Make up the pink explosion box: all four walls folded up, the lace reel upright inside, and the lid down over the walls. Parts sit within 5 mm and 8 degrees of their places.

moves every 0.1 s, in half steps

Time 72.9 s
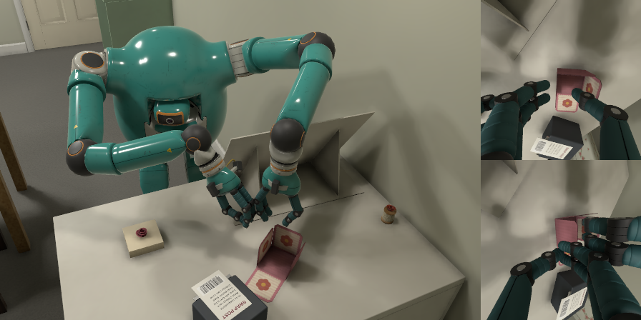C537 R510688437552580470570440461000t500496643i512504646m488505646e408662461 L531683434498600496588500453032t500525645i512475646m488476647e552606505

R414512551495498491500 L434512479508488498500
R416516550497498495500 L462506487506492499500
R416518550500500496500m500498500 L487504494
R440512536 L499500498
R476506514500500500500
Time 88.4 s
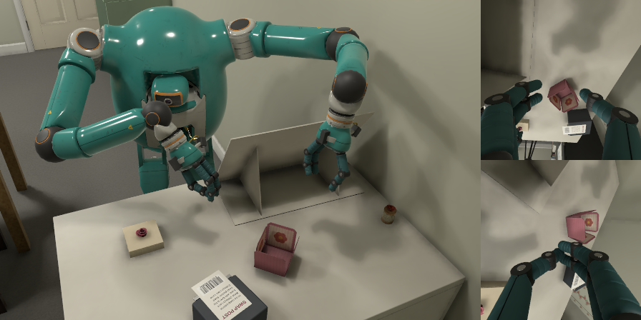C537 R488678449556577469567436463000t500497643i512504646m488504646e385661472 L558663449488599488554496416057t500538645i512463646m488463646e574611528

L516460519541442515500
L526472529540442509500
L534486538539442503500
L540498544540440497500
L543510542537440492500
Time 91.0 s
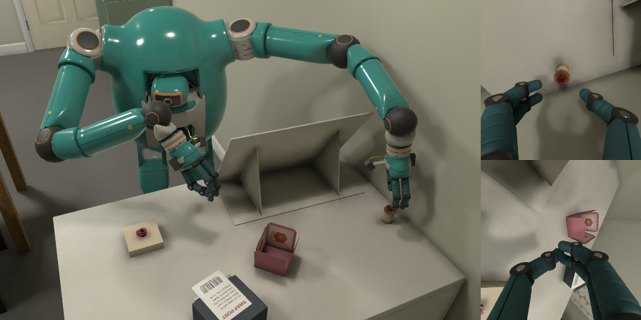C537 R488678449556577469567436463000t500496643i512504646m488504646e385661472 L612689464518598500502500600057t500538645i512463646m488463646e578618534

Le494484494
Le492474491
L499498498e491474489
L498504501e491478489
Le491476489
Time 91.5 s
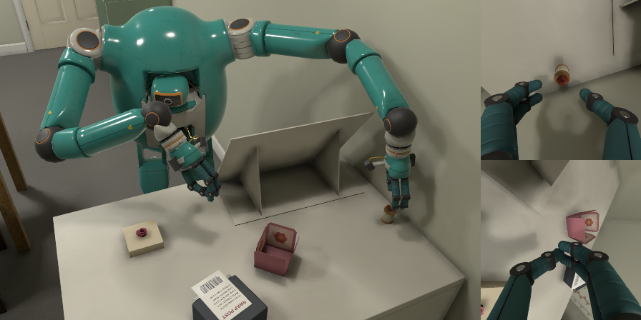C537 R488678449556577469567436463000t500496643i512504646m488504646e385661472 L612689464518598500502500600057t500538645i512463646m488463646e576613532

Le488476488
L498502501e487476487
L500500500500498500500e487480487
Le486482485
Le485480486
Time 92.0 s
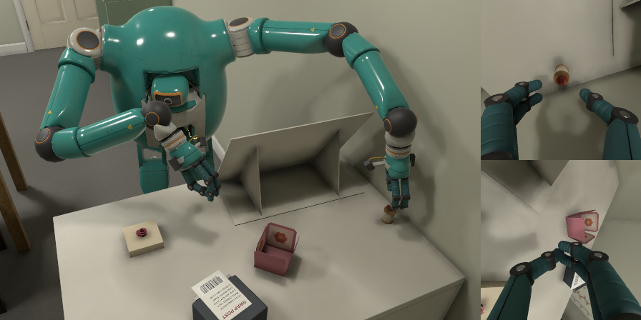C537 R488678449556577469567436463000t500496643i512504646m488504646e385661472 L612689464518598500501500600057t500538645i512463646m488463646e573607529

L498500501e486480488
Le487484487
hold
hold
hold
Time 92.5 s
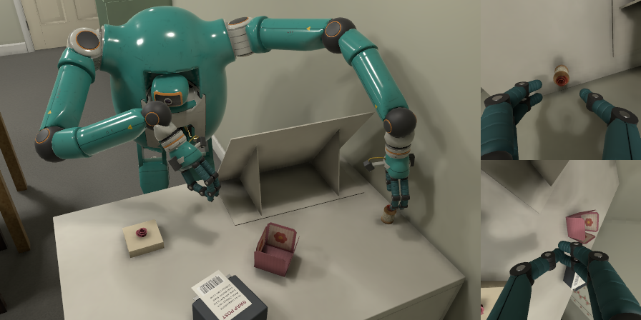C537 R488678449556577469567436463000t500496643i512504646m488504646e385661472 L612689464518598500501500600057t500538645i512463646m488463646e570604526

L503528501t500499500i500501500m500502500
L505556501t500490500i500510500m500510500e510544494
L503564501t500488500i500512500m500512500e512550497
L503552501t500488500i500512500m500512500
L500532500t500488500i500512500m500512500
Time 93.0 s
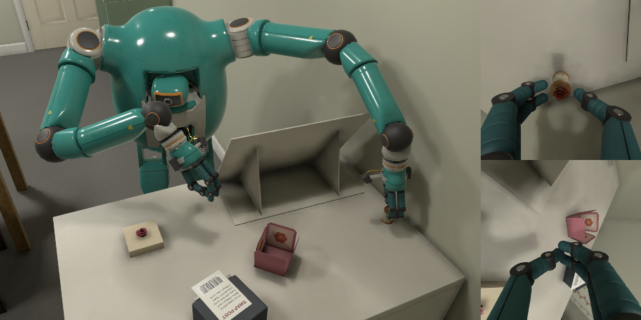C537 R488678449556577469567436463000t500496643i512504646m488504646e385661472 L613701465519598500501500600036t500527645i512474646m488474646e572612525

L498516501t500498500i500502500m500502500
L500506500t500494499i500504499m500504499
L500506500t500492497i500506498m500506498
L500502500
Lt500492498i500507499
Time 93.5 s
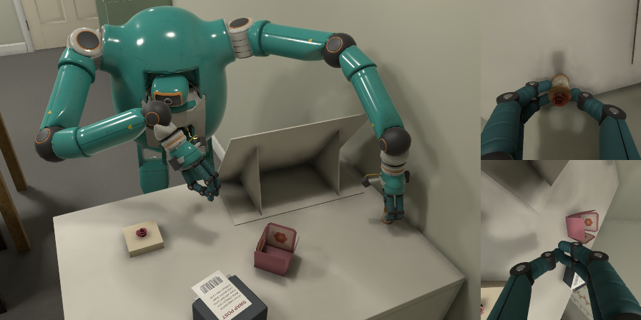C537 R488678449556577469567436463000t500496643i512504646m488504646e385661472 L613703465519598500501500600026t500522645i512478646m488479646e572614525

hold
Lm500506499
hold
L500500500
Ri500499499 L500494500
L500482500
L502456499
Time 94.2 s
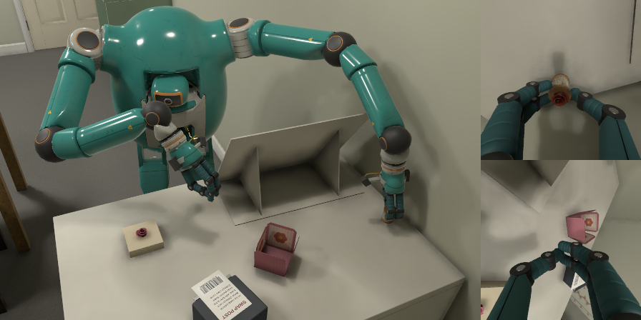C537 R488678449556577469567436463000t500496643i512504646m488504646e385661472 L613702465519598500501500600026t500522645i512478647m488479647e572613525

Ri500499500 L501434497
L499426498
L500430500
L501458502
L500486500
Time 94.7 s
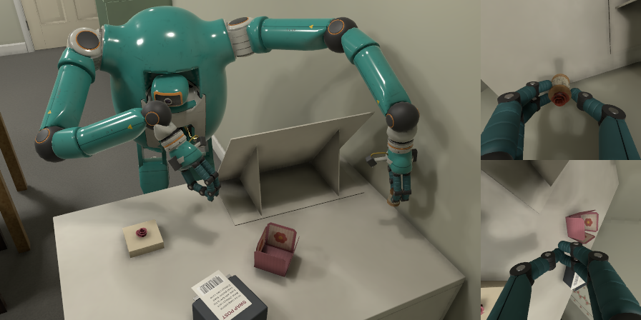C537 R488678449556576469567436463000t500496643i512504646m488504646e385660472 L613685465518598499501500600026t500522645i512478647m488479647e572604529

hold
hold
L461482481500516500500
L420464463500532500500
L393456452500540500500
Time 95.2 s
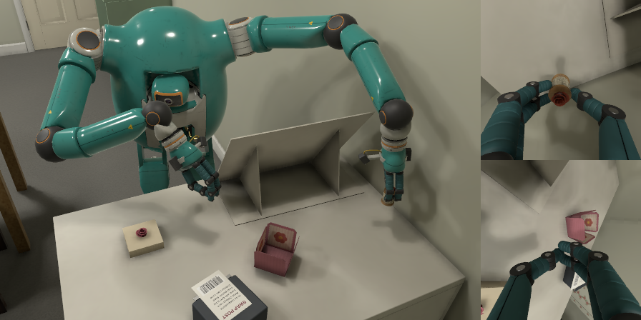C537 R488678449556577469567436463000t500496643i512504646m488504646e385660472 L608683462518598498509500600026t500522645i512478647m488479647e571601529

L386462449500544500500
L381466447500546500500
L382472449501546502500
L380480450501548502500e461480465
L378488451500548500500
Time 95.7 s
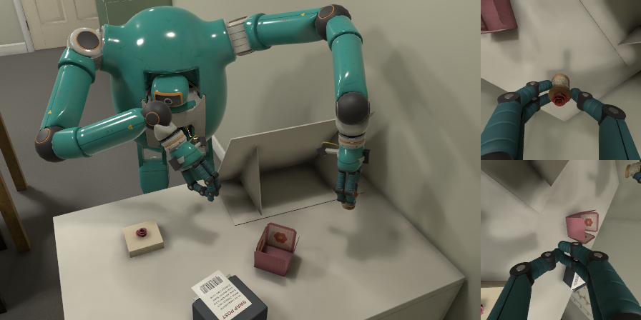C537 R488678449556577469567436463000t500496643i512504646m488504646e385661472 L574673446515598491552500585026t500522645i512478647m488479647e563594522

L377496449500546500500
L377504449501546502500
L380514450501546502500
L385520451498544501500
L407522457498536501500
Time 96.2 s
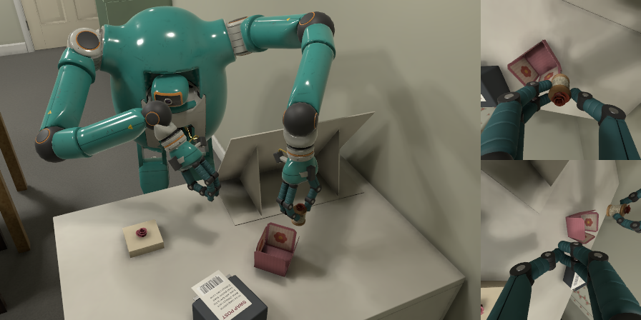C537 R488678449556577469567436463000t500496643i512504646m488504646e385661472 L541675431510598486583500556026t500522645i512478647m488479647e550596509

L436520470498524501500
L465512484499514503500
L487504494
L499500498500500500500
hold
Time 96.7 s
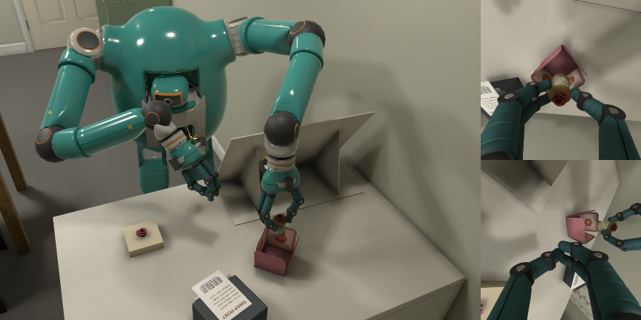C537 R488678449556577469567436463000t500496643i512504646m488504646e385661472 L532678426507599485589500545026t500522645i512478647m488479647e545599505

hold
L498514497500508500500
L498530492500514500500
L497550495500510500500
L499564498
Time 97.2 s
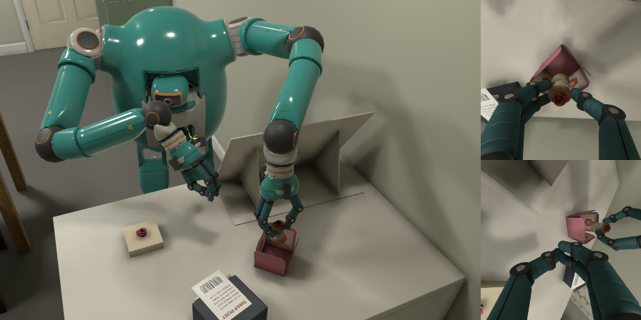C537 R488678449556577469567436463000t500496643i512504646m488504646e385661472 L532683425507599484592500539026t500522645i512478647m488479647e544603503

L500572500
L500570500
L500558500
L501544502
L500526500
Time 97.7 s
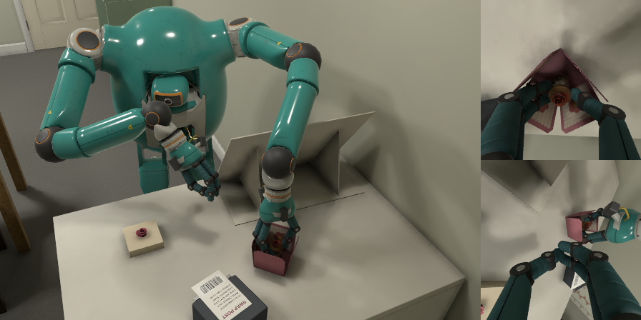C537 R488678449556577469567436463000t500496643i512504646m488504646e385661472 L532700425507599484592500539026t500522645i512478647m488479647e544612501

L500510500
L500502500
hold
hold
L497504499
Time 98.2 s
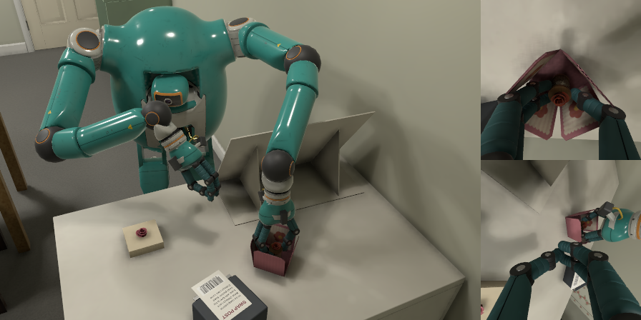C537 R488678449556577469567436463000t500496643i512504646m488504646e385661472 L532702425507598484592500539026t500522645i512478647m488479647e544613500

L495508499
hold
L498504501
hold
L500502500
Rt500500501
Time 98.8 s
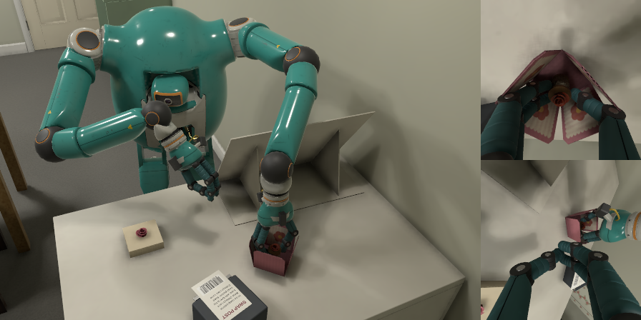C537 R488678449556577469567436463000t500496643i512504646m488504646e385661472 L531703425507598484592500539026t500522645i512478647m488479647e543614500

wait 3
Rm500499500 Lt500494498i500505498m500504499
L500500500t500498500i500502500m500501500
Lt500501500i500499500m500499500
Lt500502500i500498500m500498500
Lt500503500i500497500m500497500
L500498500t500504500i500495500m500496500
L500486500t500512500i500488500m500488500
L500472500t500519500i500481500m500481500
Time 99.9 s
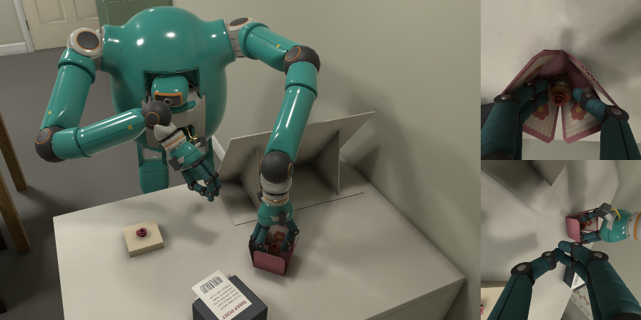C537 R488678449556577469567436463000t500497644i512504646m488504646e385661472 L531702425507598484592500539039t500529646i512472647m488473647e543613500

Rt500499500 L499446498t500524500i500476500m500475500
L502424499t500526500i500473500m500473500
L502410499t500525500i500476500m500472500e501448513
L500414500500502500500t500525499i500476499m500479500
L500442500500508500500t500516499m500486499
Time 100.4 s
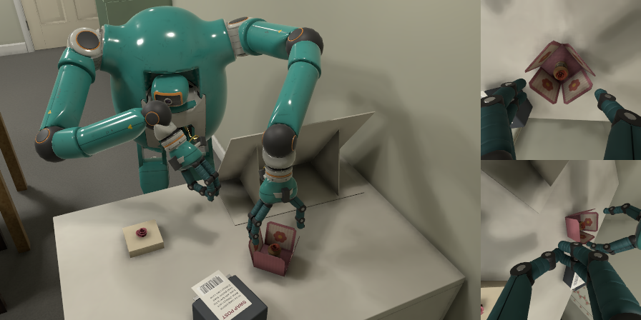C537 R488677449556576469567436463000t500496643i512504646m488504646e385660472 L531684425507598484592500539107t500562646i512439648m488438648e544602503

L500474500498514501500m500492499
L500492500498516501500
L500490500496518500500
L498492501496520500500
L500494500496520500500
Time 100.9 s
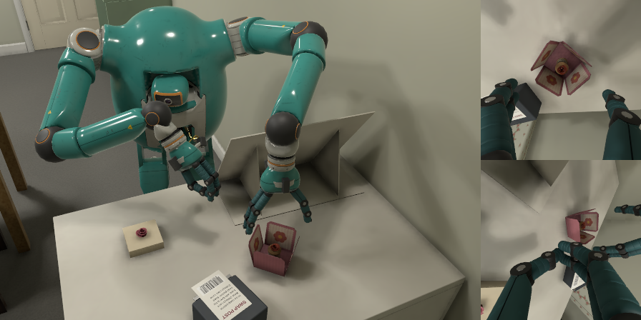C537 R488678449556577469567436463000t500496643i512504646m488504646e385661472 L531678425503598480597501524126t500575645i512426646m488426647e547600506

L498498501496520500500
L500500500496520500500
L500500500496520500500
Ri500498499 L500502500494520501500
L501502502494520501500
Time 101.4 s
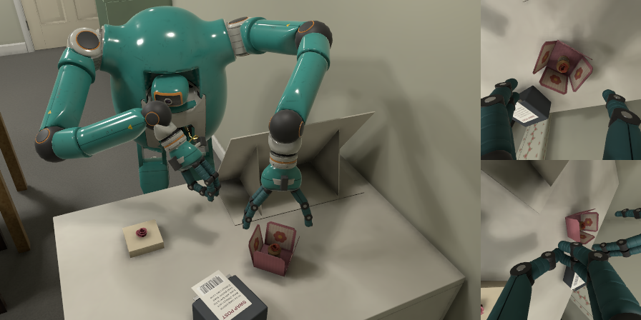C537 R488678449556577469567436463000t500496643i512504646m488504646e385661472 L531678425499597476600502505126t500575645i512426646m488426647e551600508

L501502502496520500500
L498504501496520500500
L498508501494518501500
L501510502494518501500
L501510502493520500500
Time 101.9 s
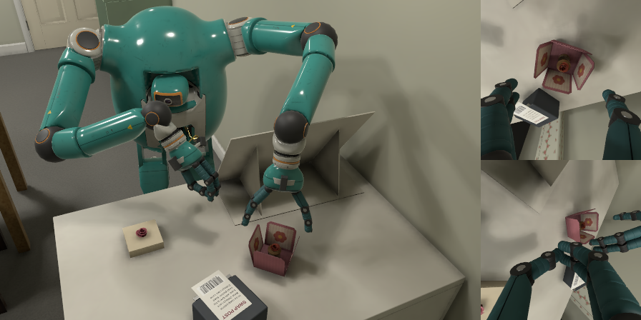C537 R488678449556577469567436463000t500496643i512504646m488504646e385661472 L531679425494596472599503489126t500575645i512426646m488426647e554602510

L501510502493520500500
L501512502493518500500
L499518503493518500500
L499518503493518500500
L499516503495516499500
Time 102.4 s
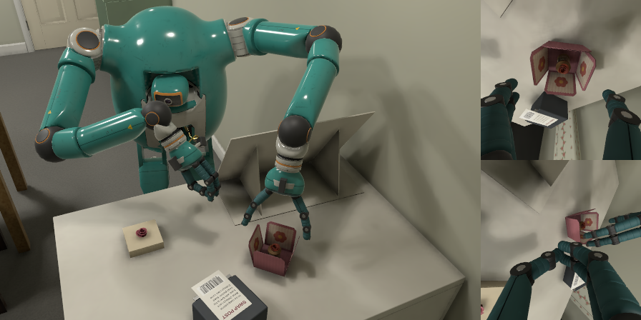C537 R488678449556577469567436463000t500496643i512504646m488504646e385661472 L531683426490594468596501471126t500575645i512426646m488426647e558605512

L500512500496512500500
L500506500
L500502500
hold
hold
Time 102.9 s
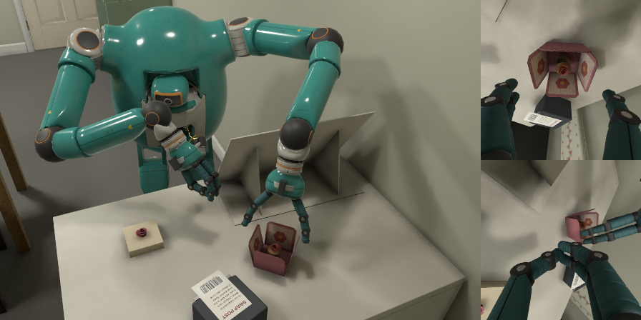C537 R488678449556577469567436463000t500496643i512504646m488504646e385661472 L530685426487593466593500464126t500575645i512426646m488426647e559606513

L501536502500502500500t500491500i500509500m500508500
L502566503t500487500i500512500m500512500
L504560502t500488500i500512500m500511500
L503530501t500491500i500511500m500511500
L500512500t500494500i500511500m500511500
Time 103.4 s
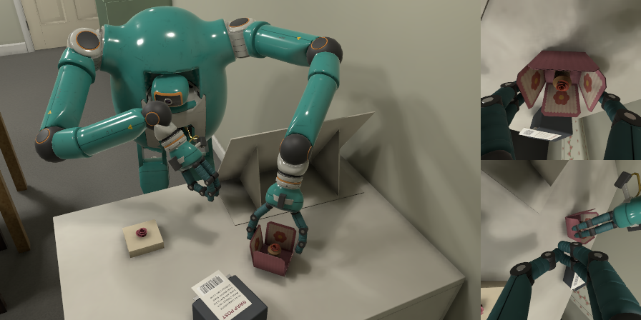C537 R488678449556577469567436463000t500496643i512504646m488504646e385661472 L531695426487593466593500464104t500561646i512440647m488440647e559612511

L501506502t500495500i500511500m500511500
L502500499t500495500i500509500m500510500
Lt500493500i500505500m500504500
Lt500492500i500503500m500504500
L500500500t500501500i500502500m500502500
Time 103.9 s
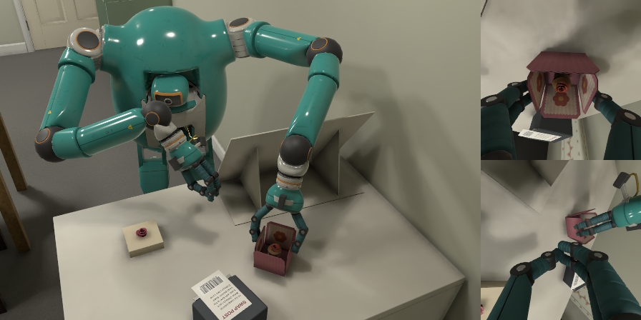C537 R488678449556577469567436463000t500496643i512504646m488504646e385661472 L531696426487593466593500464081t500550646i512452647m488452647e559612511

L502500499t500499500i500506500m500506500
Lt500497500i500501500m500501500
Lt500497500i500501500m500501500
Lt500493500i500503500m500503500
L502500499t500498500i500499500m500499500
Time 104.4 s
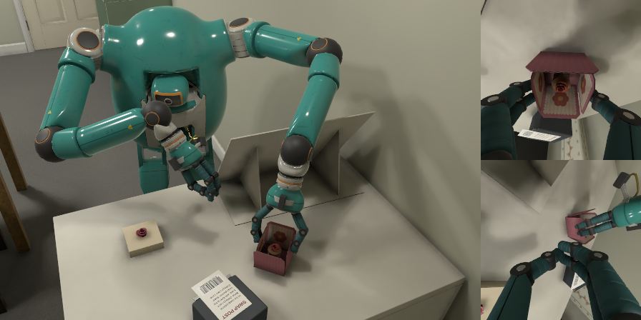C537 R488678449556577469567436463000t500496643i512504646m488504646e385661472 L532696426487593466593500464074t500547646i512456647m488456647e559612511

hold
hold
hold
Li500499500
hold
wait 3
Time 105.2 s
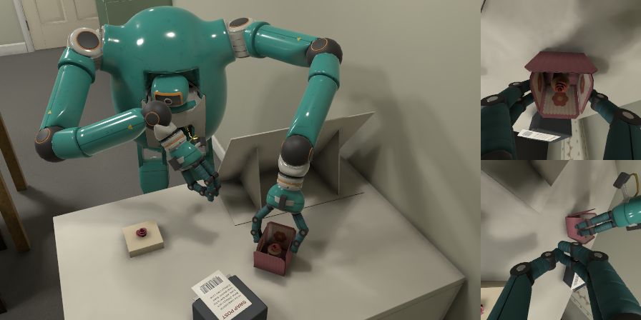C537 R488678449556577469567436463000t500496643i512504646m488504646e385661472 L532696426487593466593500464076t500547646i512454647m488454647e559612511

L502500499t500509500i500491500m500491500
Lt500517500i500483500m500483500
Lt500523500i500478500m500480500
Lt500516499m500484499
L500496500
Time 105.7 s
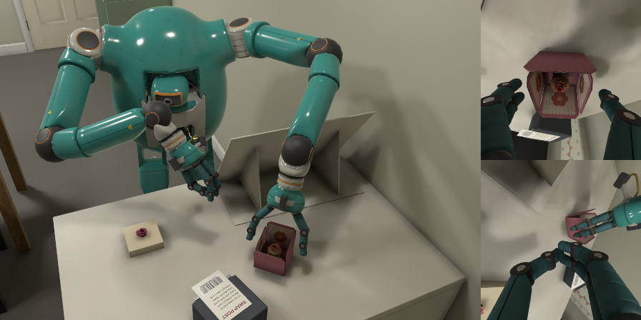C537 R488678449556577469567436463000t500496643i512504646m488504646e385661472 L532696426487593466593500464118t500569646i512433647m488434647e559612511

L500490500t500503499
L500474500t500501500m500498500
L500460500
L500456500e499472505
L500464500502506499500
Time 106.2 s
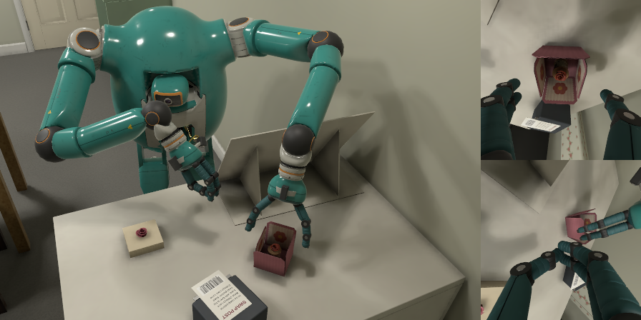C537 R488678449556576469567436463000t500496643i512504646m488504646e385660472 L532688426487593466593500463124t500571646i512430647m488430647e559608512

L500478500502528492500
Ri500499500 L501494497505552485500
L501500495508568482500
L500500496508574482500
Ri500499499 L499500498507578480500
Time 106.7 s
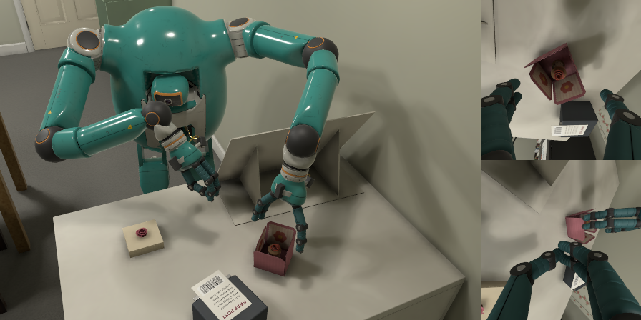C537 R488678449556577469567436463000t500496643i512504647m488504646e385661472 L532686426486597480560493420124t500571646i512430647m488430647e556611509

L499500498507578480500
L500500496507578480500
L500500496507576480500
L498500497507578480500
L498500497507576480500
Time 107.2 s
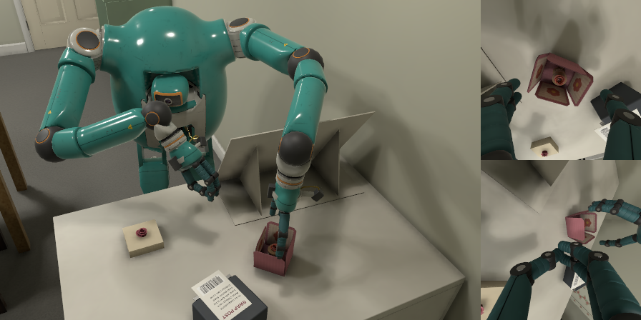C537 R488678449556577469567436463000t500496643i512504646m488504646e385660472 L532686426493600495498495400124t500571646i512430647m488430647e546615501

L499500498506560483500
L497500499505544488500
L500500500503526494500
hold
L500500500
